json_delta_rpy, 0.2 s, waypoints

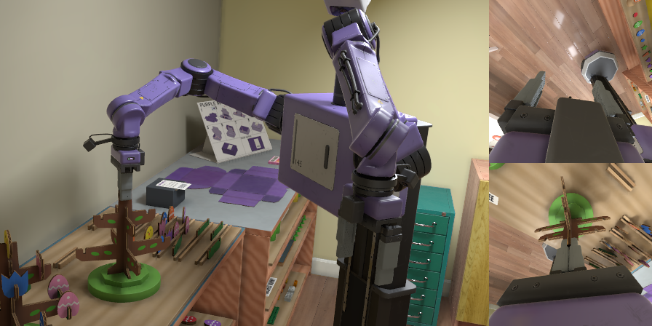R 532 -232 1047, 1 0 -100, 2 -100 0, 5. L 332 484 1149, 0 0 -100, 0 -100 0, 94. Base. Camera 922 1194 1560, -44 -86 -27, -90 44 6

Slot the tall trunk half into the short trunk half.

{"right": {"position": {"x": 1.0, "y": -0.5, "z": -12.1}, "rotation": {"roll": 0.1, "pitch": 0.0, "yaw": 0.0}, "grip": 0.00}, "left": {"position": {"x": 0.7, "y": -0.3, "z": -0.1}}}
